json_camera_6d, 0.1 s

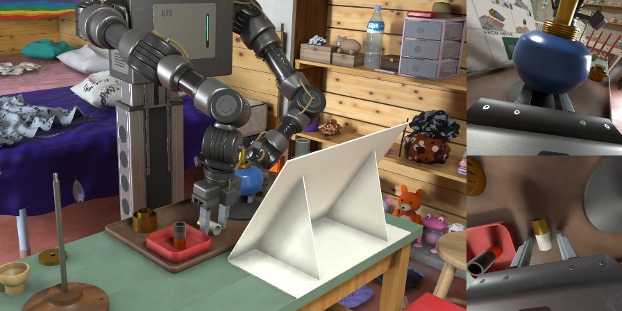R -47 166 1307, -11 91 39, 69 -21 69, 46. L 20 104 1430, -18 43 -88, -98 -8 16, 36. Camera 592, 2 -95 -32
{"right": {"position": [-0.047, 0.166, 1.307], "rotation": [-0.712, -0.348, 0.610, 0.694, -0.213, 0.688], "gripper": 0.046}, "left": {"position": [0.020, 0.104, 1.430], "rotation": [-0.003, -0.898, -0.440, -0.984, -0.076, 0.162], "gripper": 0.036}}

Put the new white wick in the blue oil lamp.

{"right": {"position": [-0.046, 0.166, 1.307], "rotation": [-0.711, -0.347, 0.611, 0.694, -0.212, 0.688], "gripper": 0.046}, "left": {"position": [0.021, 0.104, 1.430], "rotation": [-0.004, -0.890, -0.455, -0.983, -0.079, 0.164], "gripper": 0.022}}
